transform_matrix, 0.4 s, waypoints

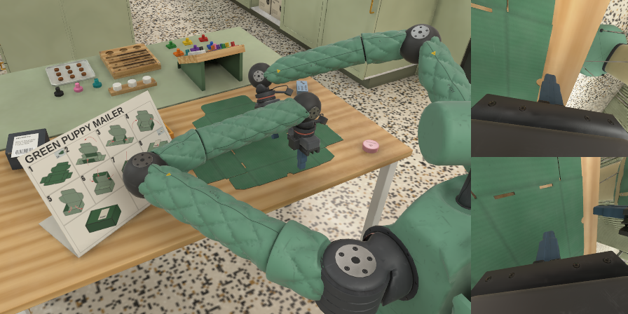R 745 19 51, -54 -1 -84, -84 -1 54, 0. L 576 18 44, -7 0 -100, -100 -1 7, 0. Base. Camera -271 667 910, 70 -34 -62, -44 -90 0
right matrix: 0.009 -0.840 -0.542 0.745 -1.000 -0.007 -0.005 0.019 0.001 0.542 -0.840 0.051; gripper: 0.000
left matrix: 0.006 -0.998 -0.070 0.576 -1.000 -0.006 0.001 0.018 -0.001 0.070 -0.998 0.044; gripper: 0.000
base: 0.000 0.000 0.000

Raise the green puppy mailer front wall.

right matrix: 0.009 -0.838 -0.545 0.745 -1.000 -0.008 -0.004 0.020 -0.001 0.545 -0.838 0.024
left matrix: 0.006 -0.998 -0.070 0.575 -1.000 -0.006 0.001 0.018 -0.001 0.070 -0.998 0.021
